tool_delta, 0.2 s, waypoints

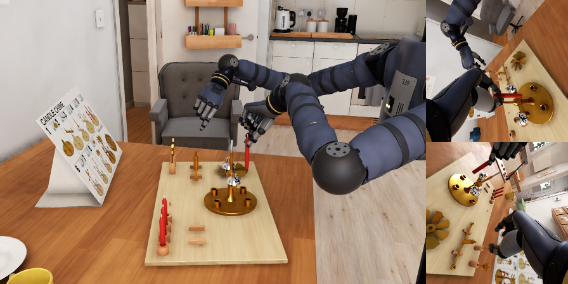R -26 406 1256, -43 90 -2, -10 -7 -99, 19, tips 15 23 124, 15 70 126, 6 43 74, -10 40 66, -21 39 60. L 103 390 1068, -47 88 -4, 21 7 -98, 1, tips 15 -34 124, 16 -56 126, 7 -45 63, -10 -42 56, -22 -42 51. Base. Camera 592, 0 35 94, 100 -1 0

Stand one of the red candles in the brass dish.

R500500500500500500501t500500500i500500500m500501500r500500500l500500500 L528474547502501503499t501489497i501510497m500500500r500500500l501501501 B500500500
